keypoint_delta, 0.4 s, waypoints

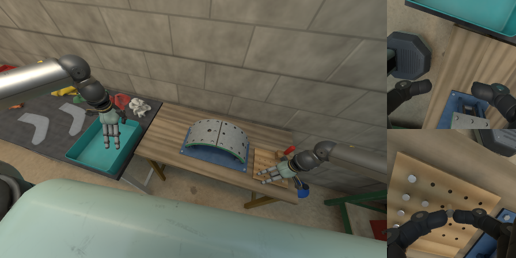R 443 772 218, -8 100 2, -97 -8 -22, 5, tips 0 -14 129, 23 92 138, 0 9 131, -23 93 137. L -341 555 374, 1 100 0, 7 0 100, 45, tips 0 33 129, 23 -103 129, 0 -31 131, -23 -102 130. Base. Head 10 56. Camera 1650, 0 83 56, 100 0 0

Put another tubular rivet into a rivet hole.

R443453535425488516437477522t500504498i500497502m500493497r500488507 L500500500499501496500500505t500500500i500500500m500499501r500500500 B500500500
